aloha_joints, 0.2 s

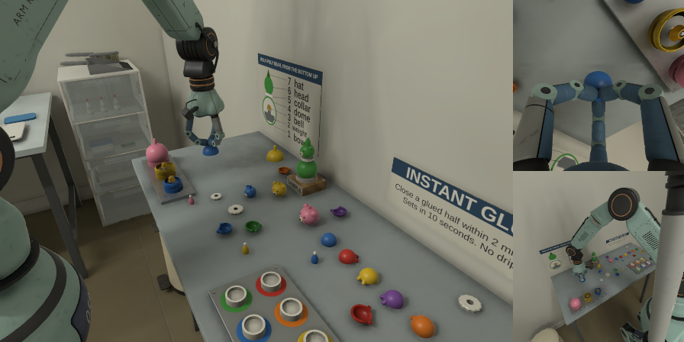R joints -35 29 100 -9 43 -63, 395 293 879, 1 -1 -100, -25 97 -1, 3, tips 0 -10 131, 8 5 132, -8 5 132. Torso joints 239. Base. Camera 145 -501 1239, 38 79 -47, 89 -45 -4
[-0.619, 0.511, 1.749, -0.152, 0.751, -1.104, 0.02, 0.000, -0.010, 0.131, 0.008, 0.005, 0.132, -0.008, 0.005, 0.132, 0.239, 0.000, 0.000, 0.000]

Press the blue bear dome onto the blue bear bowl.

[-0.642, 0.415, 1.929, -0.167, 0.679, -1.060, 0.00, 0.000, -0.006, 0.129, 0.000, 0.000, 0.126, 0.000, 0.000, 0.126, 0.239, 0.000, 0.000, 0.000]
